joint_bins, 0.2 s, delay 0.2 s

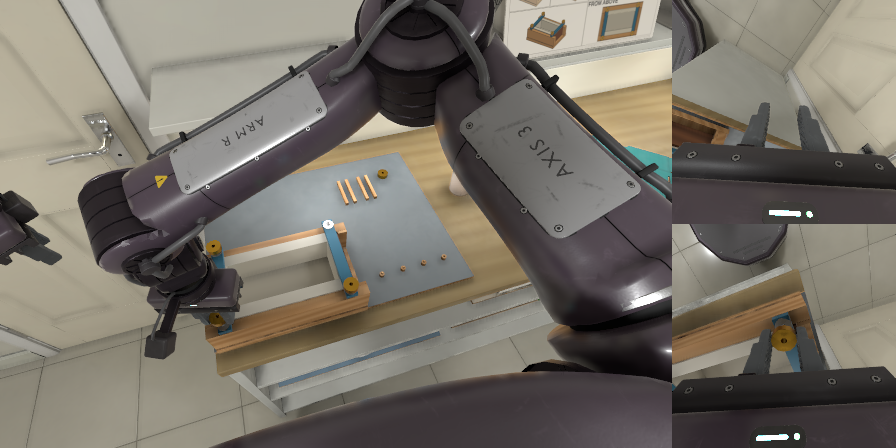R joints 106 -10 -111 94 -65 14 -152, 364 113 136, 0 0 -100, 24 97 0, 27. L joints 110 63 -111 95 -77 3 63, 527 361 200, 17 0 -99, 85 51 14, 32. Torso joints 815. Base. Head -16 54. Camera 127 -17 656, 56 -17 -81, -28 -96 0

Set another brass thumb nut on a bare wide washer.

126 127 126 127 129 126 128 54 128 128 128 128 128 128 128 73 128 128 128 128 128 128
